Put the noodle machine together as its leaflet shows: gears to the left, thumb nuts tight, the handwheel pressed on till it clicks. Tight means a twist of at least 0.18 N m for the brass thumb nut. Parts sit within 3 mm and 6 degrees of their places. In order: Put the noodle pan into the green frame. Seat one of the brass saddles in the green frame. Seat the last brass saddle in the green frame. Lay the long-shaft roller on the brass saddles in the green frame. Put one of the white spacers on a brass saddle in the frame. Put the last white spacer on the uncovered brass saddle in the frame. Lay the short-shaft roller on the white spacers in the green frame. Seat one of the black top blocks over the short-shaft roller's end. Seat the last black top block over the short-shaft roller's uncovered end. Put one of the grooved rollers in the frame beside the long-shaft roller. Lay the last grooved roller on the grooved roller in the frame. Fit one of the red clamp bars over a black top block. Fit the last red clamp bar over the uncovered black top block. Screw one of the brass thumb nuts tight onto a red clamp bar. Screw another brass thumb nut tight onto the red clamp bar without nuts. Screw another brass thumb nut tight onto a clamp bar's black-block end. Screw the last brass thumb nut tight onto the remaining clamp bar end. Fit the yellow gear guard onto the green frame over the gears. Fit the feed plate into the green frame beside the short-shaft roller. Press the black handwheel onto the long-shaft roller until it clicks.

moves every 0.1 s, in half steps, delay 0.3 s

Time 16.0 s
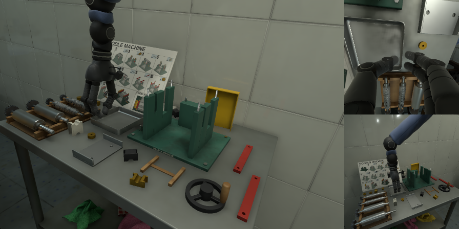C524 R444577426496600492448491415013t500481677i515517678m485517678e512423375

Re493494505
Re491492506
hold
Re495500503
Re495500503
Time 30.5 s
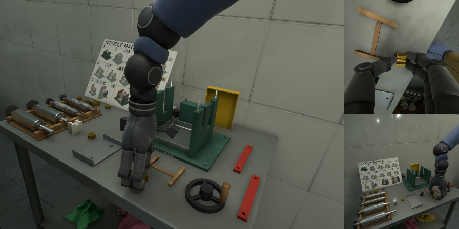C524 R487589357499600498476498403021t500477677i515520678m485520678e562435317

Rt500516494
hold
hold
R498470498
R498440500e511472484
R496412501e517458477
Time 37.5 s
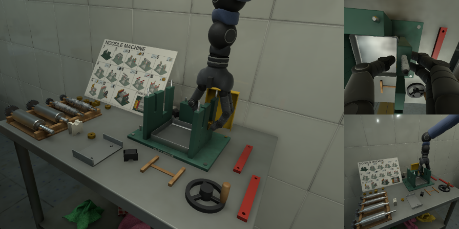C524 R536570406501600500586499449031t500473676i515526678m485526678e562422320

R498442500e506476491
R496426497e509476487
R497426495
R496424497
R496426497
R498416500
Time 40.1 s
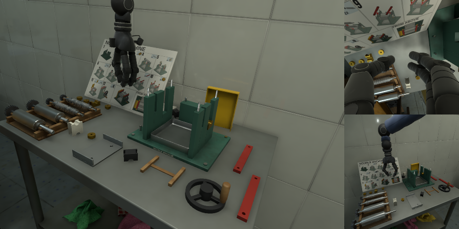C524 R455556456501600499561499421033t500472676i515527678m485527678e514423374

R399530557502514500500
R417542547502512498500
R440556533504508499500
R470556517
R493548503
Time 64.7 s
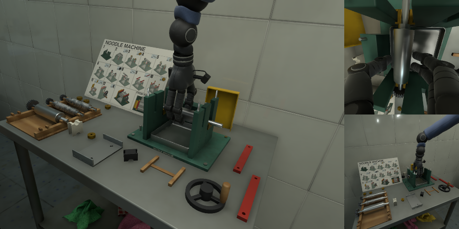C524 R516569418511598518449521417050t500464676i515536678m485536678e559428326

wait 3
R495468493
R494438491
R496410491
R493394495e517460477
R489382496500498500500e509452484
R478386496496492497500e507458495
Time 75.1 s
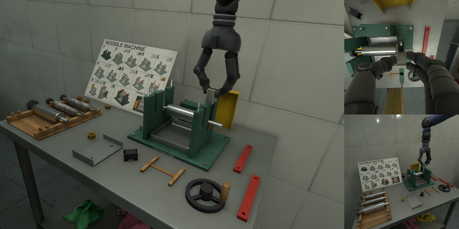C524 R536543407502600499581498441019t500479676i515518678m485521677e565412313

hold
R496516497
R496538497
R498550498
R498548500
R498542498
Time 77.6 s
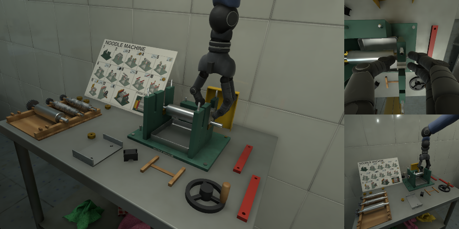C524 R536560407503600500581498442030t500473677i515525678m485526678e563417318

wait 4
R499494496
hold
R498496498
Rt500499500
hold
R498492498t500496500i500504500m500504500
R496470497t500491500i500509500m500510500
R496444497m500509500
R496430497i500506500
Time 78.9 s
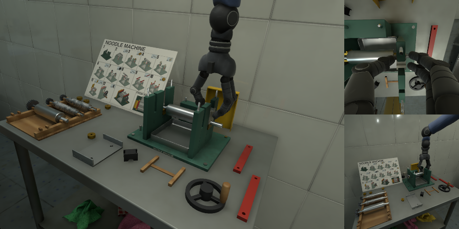C524 R536559406503600500581498442032t500472677i515526678m485526678e563417318

R495426497
R496424499
R495424503498502500500e504474493
R495442513500516500500e494480511
R494466529500534500500
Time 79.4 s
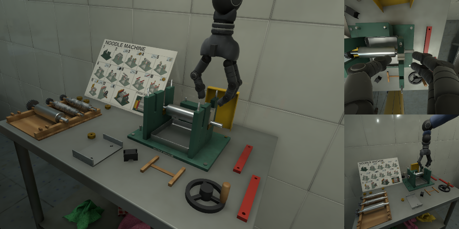C524 R536546406503600500581498441050t500463677i515535678m485535678e566413313

R493494546502554500500
R492512560504570499500
R491520567504580499500
R490522571504584501500e467520565
R490522569506584501500e466522560
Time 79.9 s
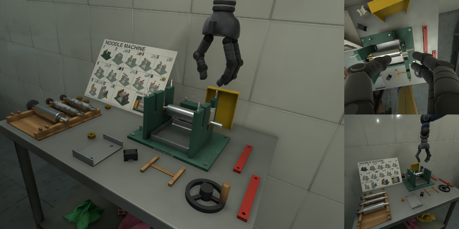C524 R535534413502600501564499423050t500463677i515536678m485536678e564409316

R490522571506584499500e463530562
R492522570506584499500e462536560
R492522570508584502500e462534556
R492520570508584502500
R490522571508586502500
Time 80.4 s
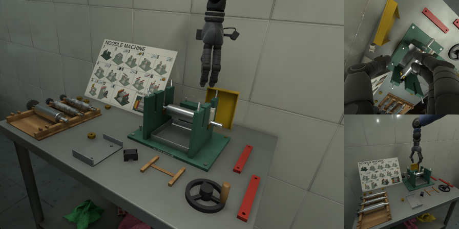C524 R533541432503600502491502400050t500463677i515536678m485536678e555415332

R490524571508584502500
R492524572508584502500
R490534569507584504500
R489548563507578504500
R494572542506552501500
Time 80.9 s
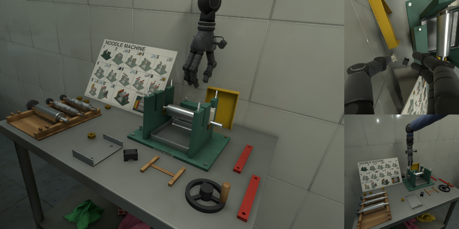C524 R532549453503600505422506438050t500463677i515536678m485536678e544424347

R496588520504524499500e451560533
R497580504e463550521
R498552498502500498500
R499526494
hold
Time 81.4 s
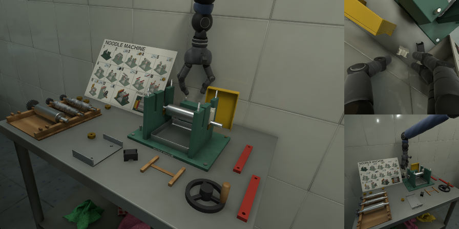C524 R530566467504600506401504490050t500463677i515536678m485536678e530439359

hold
hold
R496522499
R496546499
R496552499
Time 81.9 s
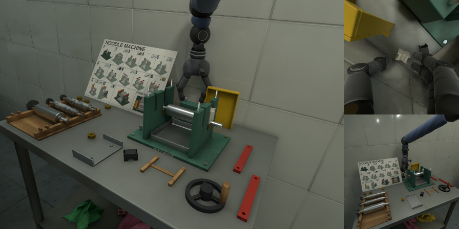C524 R530574467504600507401505490050t500463677i515536678m485536678e528443360

R500538500
R500518498
hold
hold
hold
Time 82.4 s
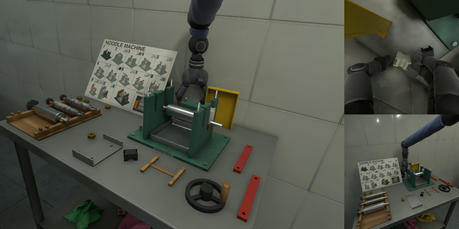C524 R530584467504600507401505490050t500463677i515536678m485536678e523449362

hold
R496498497t500505500i500494500m500495500
hold
Rt500505500i500494500m500495500
Rt500505500i500494500m500495500
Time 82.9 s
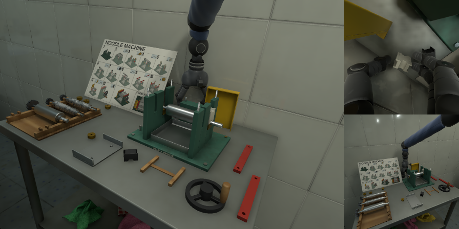C524 R530585467504600507401505490050t500463677i515536678m485536678e523450362

Rt500505500i500494500m500495500
Rt500505500i500494500m500495500
Rt500505500i500494500m500495500
Rt500505500i500494500m500495500
Rt500505500i500494500m500495500
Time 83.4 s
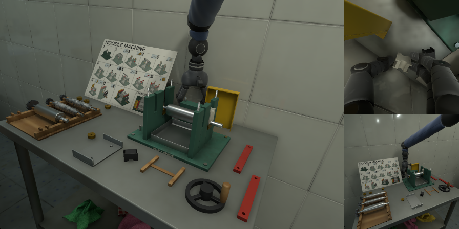C524 R530585467504600507401505490034t500471677i515527678m485528678e523450362

Rt500501500i500494500m500501500
Ri500494500m500501500
Ri500494500
Ri500494500
Ri500494500
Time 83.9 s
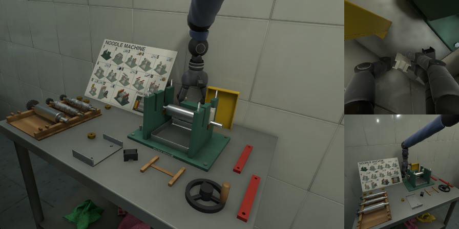C524 R530585467504600507401505490023t500476677i515518678m485525679e523450362

Ri500494500
Rt500505499i500497499m500496499
Rt500511496i500494496m500491497
Rt500517493i500491494m500486495
Rt500516493i500491495m500485495
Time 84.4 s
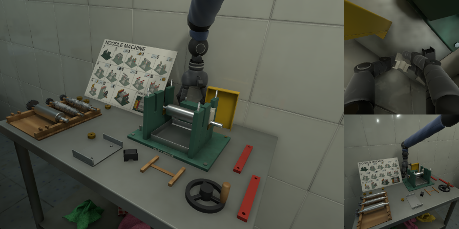C524 R530585467504600507401505490020t500475677i515510679m485526678e523450362

Rt500514495m500483495
Ri500497499m500482494
hold
Rt500513495
R498480498
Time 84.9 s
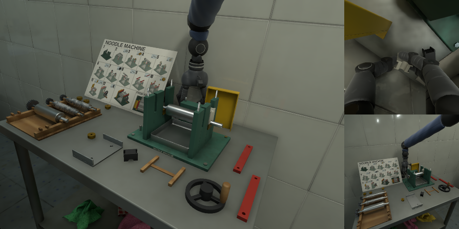C524 R530585467504600507401505490010t500481675i515501674m485526678e523450362

R497452495
R497420495
R497396493
R497378495e524438493
R499372496e519434498
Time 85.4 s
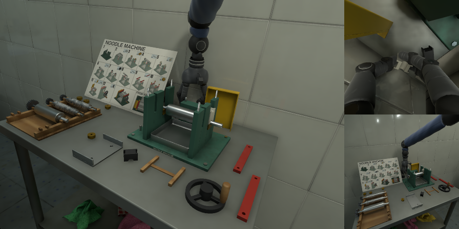C524 R530581467505600508401505490010t500481675i515501674m485526678e525447361

R493370495
R483372493
R459396480
R423436464
R403486454
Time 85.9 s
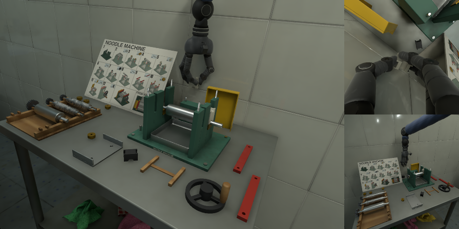C524 R530550467505600509401506490010t500481675i515501674m485526678e535430356

R397530453e495518503
R399558453m500481493
R401568454
R403570454
R403566454
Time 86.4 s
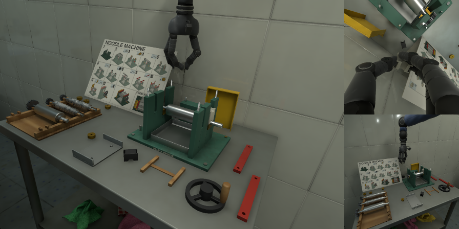C524 R511538458505600508401506490010t500481675i515501674m485526678e540425351

R407568455e476540518
R409574455
R429582468
R459596480
R484590491
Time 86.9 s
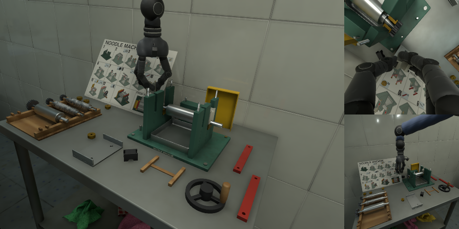C524 R485558446505600508401506490010t500481675i515501674m485526678e536435354

R495568495
R498538498
R498512498
hold
hold
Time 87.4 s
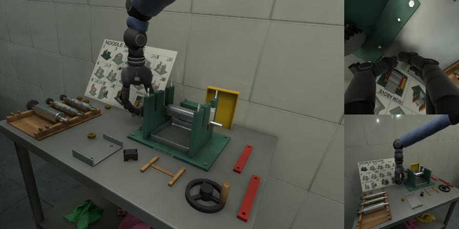C524 R474582441505600507401505490010t500481675i515501674m485526678e529448357

hold
R498500498
R498504498
R498506500
R498506500
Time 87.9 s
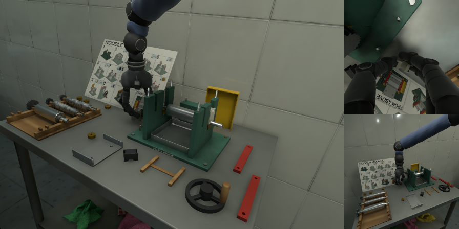C524 R474583441504600508401505490010t500481675i515501674m485526678e529450357

hold
R498496498
hold
hold
hold
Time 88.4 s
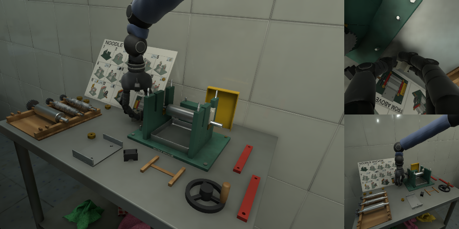C524 R474585442504600508401505490010t500481675i515501674m485525678e529451357

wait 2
Rt500511497i500498500m500483495
Rt500504499i500499500m500493498
Rt500500499i500501500m500501500
Rt500499499i500502500m500502500
Rt500498500i500504500m500503500
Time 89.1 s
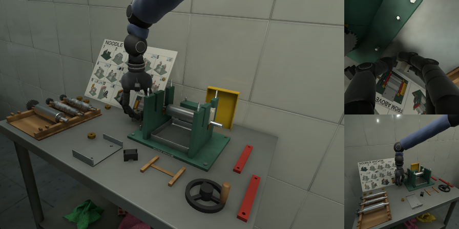C524 R475585442504600508401505490010t500480676i515501674m485525678e529451357

Rt500496500i500505500m500504500
Rt500488501i500521502m500511500
Rt500483501i500530503m500516500
Rt500489501i500526503m500510500
Ri500516502m500501500
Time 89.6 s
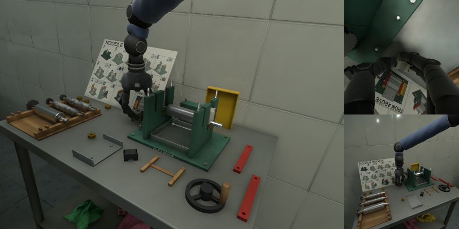C524 R475585442504600508401505490017t500477676i515504674m485529678e529451357

Rm500495500
R498496498
hold
Rm500498500
Ri500501500
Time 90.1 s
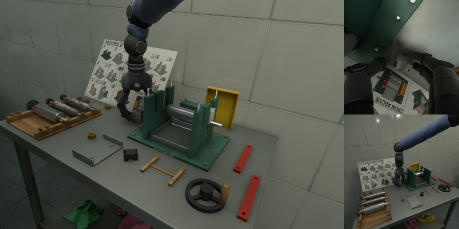C524 R475585442504600508401505490051t500463677i515535678m485538678e529451357

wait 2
R497472495
R497446495500498500500
R496434497498490500500
R496440497498482498500
R498462500496464497500
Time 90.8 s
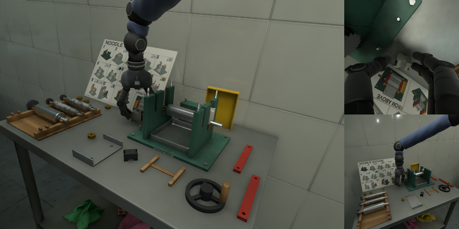C524 R474581441504600508401505490050t500463677i515536678m485536678e529450356

R498484502494446499500
R497496504492434498500e484484519
R497498505492428498500
R497496505494424499500
R498496502494424501500e484480519
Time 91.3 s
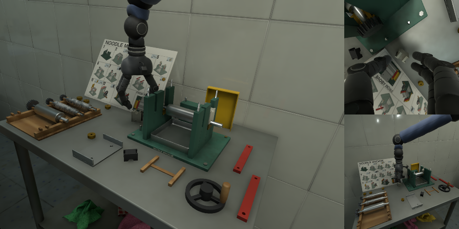C524 R474572441503600506407505463050t500463677i515536678m485536678e531443357

R497494504496430501500
R499494504496438501500
R500496502498452502500
R498496500498466502500
R496498497498482500500
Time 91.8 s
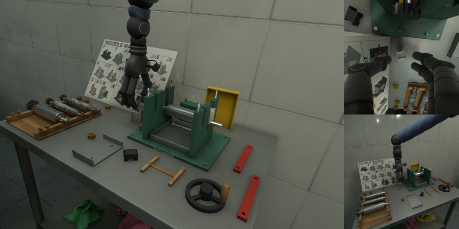C524 R474572443501600501457501410050t500463677i515536678m485536678e528436361

hold
hold
hold
R496522499502494500500t500505500i500495500m500495500
R496546501502488500500
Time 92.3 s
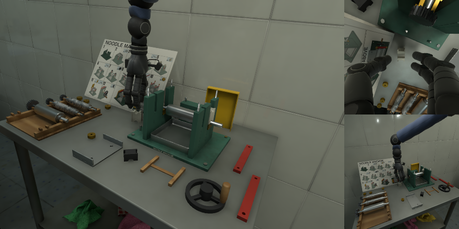C524 R474572443500600499478500403050t500463677i515536678m485536678e526435363

R496552499t500505500m500495500
R498540500t500505500i500495500m500495500
R498522498t500502500i500499500m500498500
Rt500508498i500495499m500494499
Rt500503500i500499500m500498500
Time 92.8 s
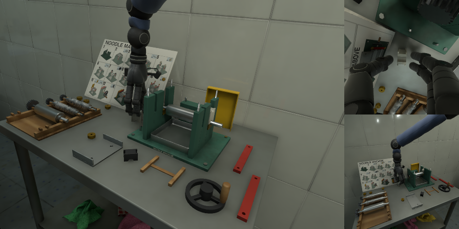C524 R473581444500600500483500401040t500468677i515531678m485531678e524439364

R498496498t500508498i500494499m500494499
Rt500502501i500498501m500497501
R498498498500498500500t500503501i500497501m500496501
Rt500502501i500497501m500496500
Rt500504500i500495500m500494500
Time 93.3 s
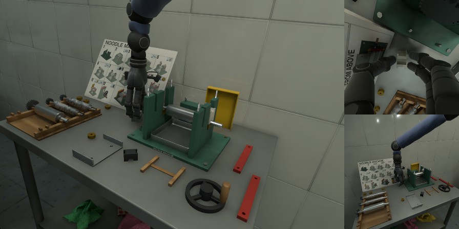C524 R473583444500600500483500402029t500475676i515527677m485526678e523441364

Rt500505500i500494500m500494500
Rt500501500i500499500m500499500
R498496500t500507497i500495498m500495497
Rt500514494i500490496m500490495
Rt500518492i500486495m500486494
hold
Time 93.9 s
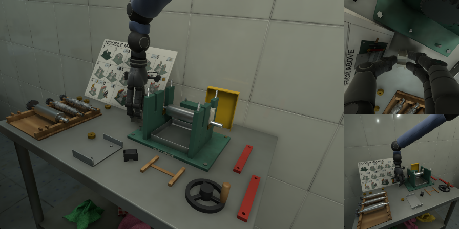C524 R473583444500600500484500401021t500478677i515522679m485521679e523441364

Rm500486495
hold
hold
R498468498e502482502
R498436498
R498406498
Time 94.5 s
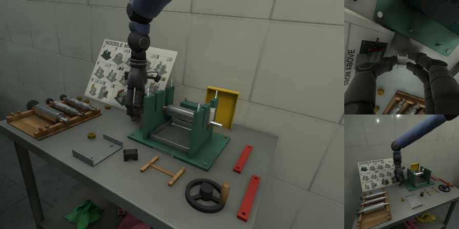C524 R473583444500600500484500401018t500480676i515522678m485520678e523441364

R503390495500496500500
R517386487498476500500
R533392478498454500500
R547412469498436500500e539436469
R558430463498424500500e542444463
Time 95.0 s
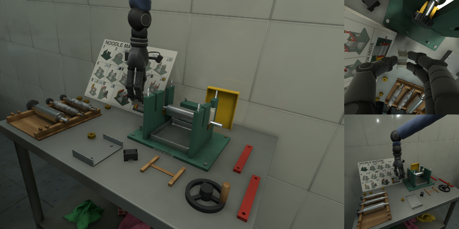C524 R474562443500600501487501401018t500480676i515522678m485520678e528431362

R561440461498418500500e543450458
R561442461500416500500e542452453
R554444464500422500500
R547452467498432500500
R534474474498452500500
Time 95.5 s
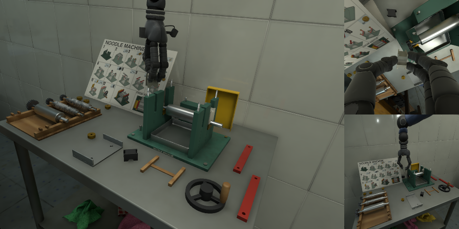C524 R489542435500600501551501414018t500480676i515522678m485520678e541414351

R521496486498470500500
R509520494498484498500
R500532498
R496522497
hold
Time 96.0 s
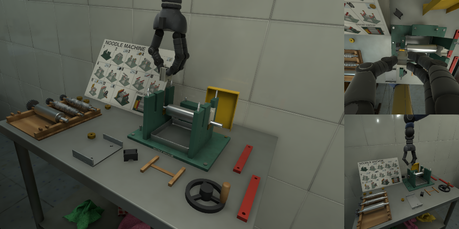C524 R499535428500600500585500448018t500480676i515522678m485520678e549406341

hold
hold
R498498498
R498502500500496498500
R496506499499492496500
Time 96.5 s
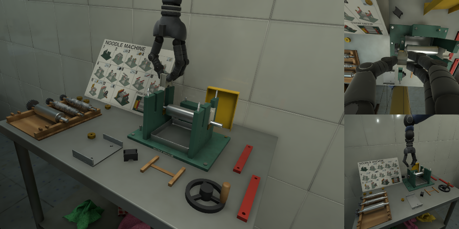C524 R499540428501600500586500448018t500480676i515522678m485520678e548408342

R496508499499494496500
R496508497498498498500
R498508498
R498506498
R498504498
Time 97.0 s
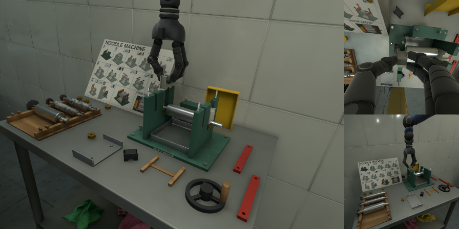C524 R499541429503600500587497451018t500480676i515522678m485520678e547409344

hold
hold
hold
R496518497
R496540497
R498550500
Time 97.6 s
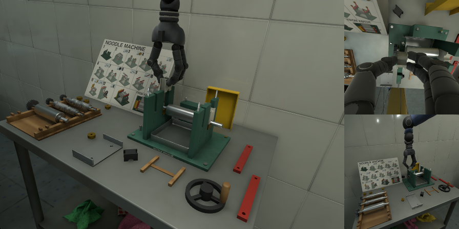C524 R499544428503600499587497452018t500480676i515522678m485520678e546410345

R498546500t500516494i500486495e489522514
R498544498
R498534500
R498518500
hold
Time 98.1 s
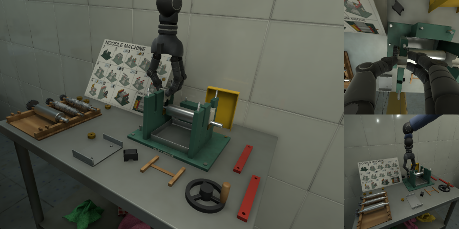C524 R499554428503600499588497452018t500480676i515522678m485520678e544415347

R498498500
hold
R498496498
hold
hold
hold
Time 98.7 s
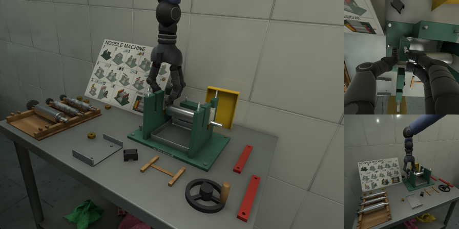C524 R499560428503600499587497452018t500480676i515521678m485520678e543417348

R498496498
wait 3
Rt500515494m500487496
Rt500507497i500493498m500494498
R496496499t500499500i500501500m500501500
Rt500498500i500502500m500502500
Rt500498500i500503500m500503500
R498496500t500497500i500503500m500503500
Rt500495500i500504500m500504500
Ri500502500
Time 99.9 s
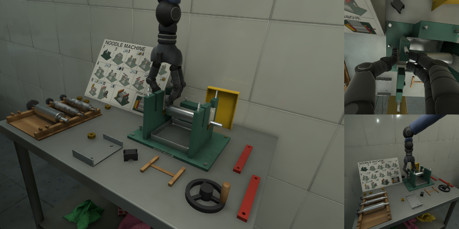C524 R499560428503600499587497452023t500478676i515523678m485522678e543417348

hold
hold
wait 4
R496470497t500495500i500505500m500505500
R496444497t500490500i500509500m500510500
R496430499
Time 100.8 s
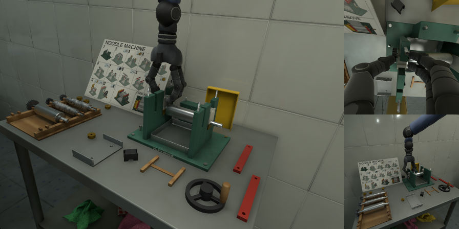C524 R499559429503600499587497452032t500472676i515527678m485526678e543417348

R496430497
R494432499m500502500
R492438500i500501500
R478464500500508500500e490484510
R455490499500518498500e481500523
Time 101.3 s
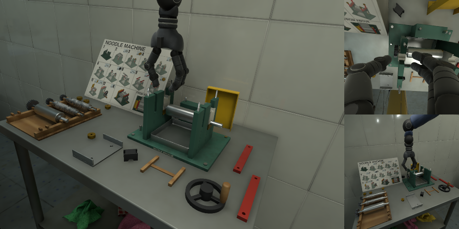C524 R499546429503600500587497452050t500463676i515535678m485536678e546411345

R429514500502530498500e473520533
R408526500502540498500e467528540
R396534500504544499500e458534549
R388536500504548501500e453542552
R384536501504550501500e444542554
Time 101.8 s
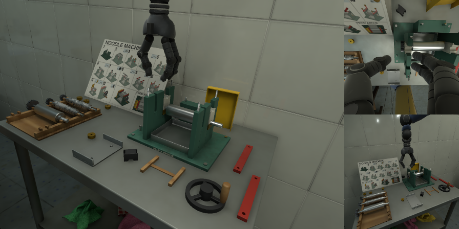C524 R489540429503600500580498440051t500462676i515536678m485536678e543409348

R386538500504548501500e443546552
R384534499506550501500e439544551
R386538500506550501500e438548547
R384536501506548501500e431548548
R386538500506548501500e427548547
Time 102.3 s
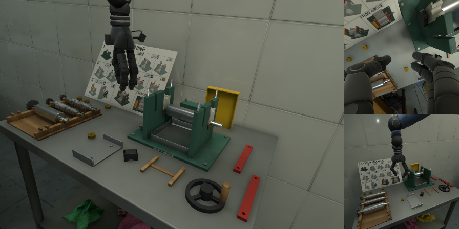C524 R463550430504600502550499413051t500462676i515536678m485536678e529418363

R384538499506550501500
R388534500505550503500
R386536500505548503500
R388536500505548503500
R392534501505546503500
